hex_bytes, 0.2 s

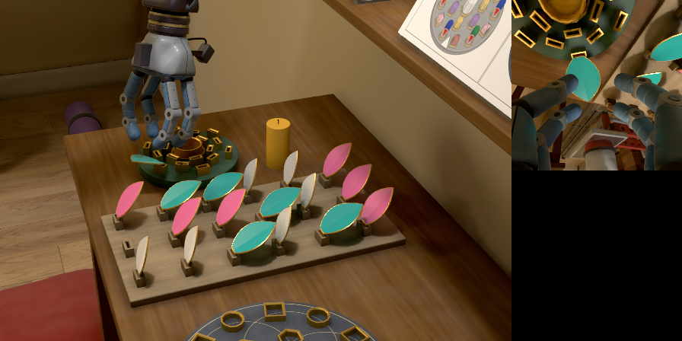R -147 578 1043, -14 95 -29, 74 -10 -67, 37, tips 19 -26 146, 18 26 146, -18 26 147, -18 -26 147. Base. Camera 678, 0 52 85, 100 0 0

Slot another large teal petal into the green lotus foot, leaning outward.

7508BE8027E29FA995B35800800800800800800800800800800800800800800800
